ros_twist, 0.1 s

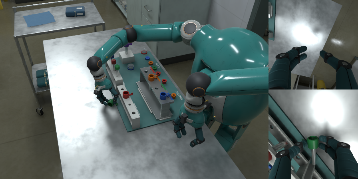R 491 -317 26, -17 23 -96, 59 -76 -28, 30, tips 0 -24 145, 12 24 146, -12 22 147. L 480 200 251, 1 1 -100, 0 100 1, 34, tips 0 26 145, 12 -25 146, -12 -25 146. Base. Camera 942 547 945, -43 -62 -65, -82 57 0

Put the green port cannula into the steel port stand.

right_twist: {linear: {x: 0.000, y: 0.008, z: 0.008}, angular: {x: 0.00, y: 0.00, z: 0.00}}
right_gripper: {position: 0.028}
right_thumb: {thumb_x: 0.000, thumb_y: -0.037, thumb_z: 0.000}
right_index: {index_x: 0.000, index_y: -0.017, index_z: 0.000}
right_middle: {middle_x: 0.000, middle_y: 0.027, middle_z: 0.002}
left_twist: {linear: {x: 0.000, y: 0.000, z: 0.000}, angular: {x: 0.00, y: 0.00, z: 0.00}}
left_gripper: {position: 0.034}
left_thumb: {thumb_x: 0.000, thumb_y: 0.000, thumb_z: 0.000}
left_index: {index_x: 0.000, index_y: 0.000, index_z: 0.000}
left_middle: {middle_x: 0.000, middle_y: 0.000, middle_z: 0.000}
cmd_vel: {linear: {x: 0.000, y: 0.000}, angular: {z: 0.00}}
